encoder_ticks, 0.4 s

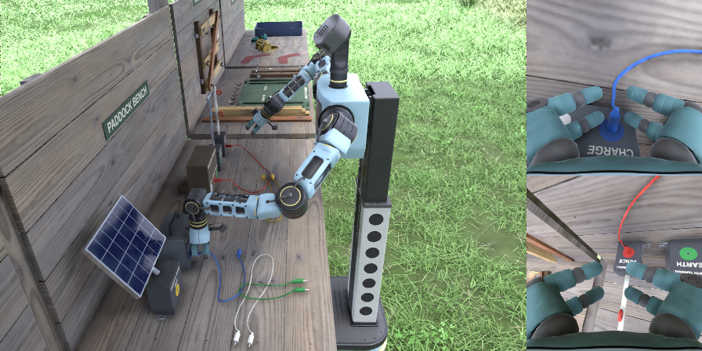R joints 38 101 -70 134 21 -56 -8, 422 -444 145, 61 -35 -71, 32 93 -18, 25, tips 19 -20 109, 19 21 109, -19 21 109, -19 -21 110. L joints 38 43 -36 70 52 -88 -71, 530 378 29, 2 0 -100, -15 99 0, 25, tips 19 21 109, 19 -21 109, -19 -21 109, -19 21 109. Torso joints 786. Base. Camera 233 1498 977, 6 -87 -49, -100 -5 -4
2485,3199,1254,3573,2292,1411,1960,25,19,-20,109,19,21,109,-19,21,109,-19,-21,110,2486,2533,1638,2845,2643,1048,1236,25,19,21,109,19,-21,109,-19,-21,109,-19,21,109,786,0,0,2048

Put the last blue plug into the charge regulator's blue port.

2485,3199,1254,3573,2292,1411,1960,25,19,-20,109,19,21,109,-19,21,109,-19,-22,110,2426,2643,1676,3031,2712,992,1195,25,19,21,110,19,-21,109,-19,-21,109,-19,21,109,786,0,0,2048
